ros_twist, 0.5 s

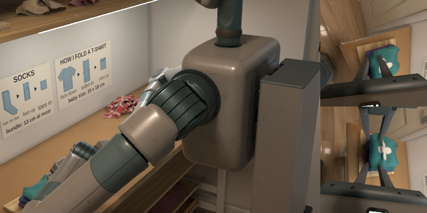R 520 42 72, 56 31 -76, 82 -19 53, 36. L 530 160 74, 54 -10 -83, 83 -6 55, 35. Base. Camera -360 1054 892, 47 -80 -37, -87 -50 -1

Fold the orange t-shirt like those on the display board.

right_twist: {linear: {x: -0.041, y: 0.004, z: 0.072}, angular: {x: 0.02, y: 0.12, z: 0.03}}
right_gripper: {position: 0.036}
left_twist: {linear: {x: -0.042, y: 0.003, z: 0.068}, angular: {x: 0.02, y: 0.14, z: 0.00}}
left_gripper: {position: 0.035}
cmd_vel: {linear: {x: 0.000, y: 0.000}, angular: {z: 0.000}}
